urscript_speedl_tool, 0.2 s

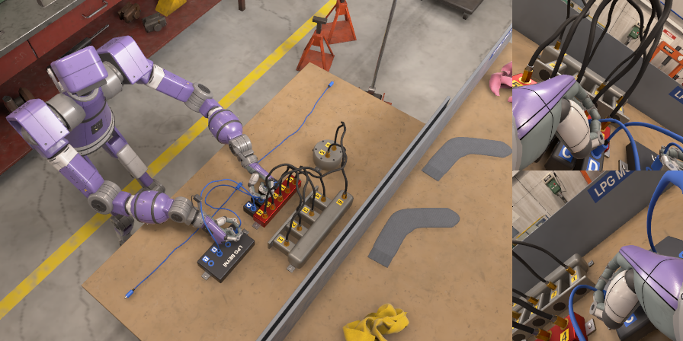R -93 1561 777, 85 40 34, 31 13 -94, 0, tips 17 38 106, 19 52 108, 6 44 63, -10 43 56. L -25 1559 888, -15 41 -90, -99 0 16, 0, tips 16 -39 105, 19 -52 108, 7 -45 62, -10 -43 56. Base. Camera 1639, -2 84 55, 100 3 0

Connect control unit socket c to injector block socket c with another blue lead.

speedl(in_tool([-0.016, 0.002, 0.008, 0.00, 0.00, 0.00]), a=5) # right
rq_move(255) # right
set_thumb([0.000, 0.000, 0.000]) # right
set_index([0.000, 0.000, 0.000]) # right
set_middle([0.000, 0.000, 0.000]) # right
set_ring([0.000, 0.000, 0.000]) # right
speedl(in_tool([0.000, 0.000, 0.000, 0.00, 0.00, 0.00]), a=5) # left
rq_move(255) # left
set_thumb([0.000, 0.000, 0.000]) # left
set_index([0.000, 0.000, 0.000]) # left
set_middle([0.000, 0.000, 0.000]) # left
set_ring([0.000, 0.000, 0.000]) # left
set_base([0.000, 0.000, 0.00])
